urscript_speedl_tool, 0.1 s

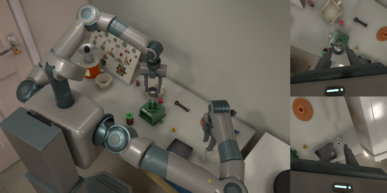R 293 1077 711, 0 100 1, 24 1 -97, 41. L 37 1006 1006, 0 100 0, 99 0 -17, 55. Base. Camera 1217, 0 72 69, 100 0 0

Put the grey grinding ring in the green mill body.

speedl(in_tool([0.001, -0.004, 0.000, 0.00, 0.00, 0.00]), a=5) # right
rq_move(172) # right
speedl(in_tool([0.004, -0.001, 0.176, 0.02, -0.01, -0.13]), a=5) # left
rq_move(152) # left
set_base([0.000, 0.000, 0.00])
